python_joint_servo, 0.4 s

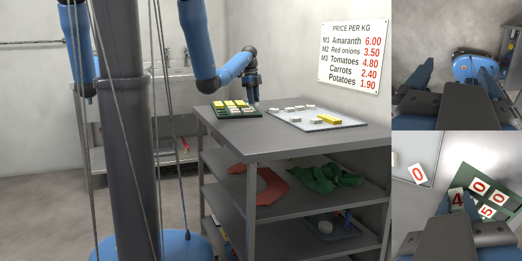R joints 38 9 105 -10 -114 92, 369 -487 888, -10 -11 -99, -72 69 0, 29. L joints 12 6 108 0 -114 -12, 450 293 883, 0 0 -100, 0 -100 0, 94. Torso joints 704. Base. Camera -1142 -297 1216, 95 6 -30, 5 -100 -3
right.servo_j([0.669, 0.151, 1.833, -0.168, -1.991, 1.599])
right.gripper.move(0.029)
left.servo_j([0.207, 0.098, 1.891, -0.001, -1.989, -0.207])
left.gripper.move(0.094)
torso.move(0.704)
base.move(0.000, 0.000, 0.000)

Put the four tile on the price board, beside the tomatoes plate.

right.servo_j([0.367, 0.037, 1.965, -0.167, -1.961, 1.287])
right.gripper.move(0.020)
left.servo_j([0.207, 0.098, 1.891, 0.000, -1.989, -0.207])
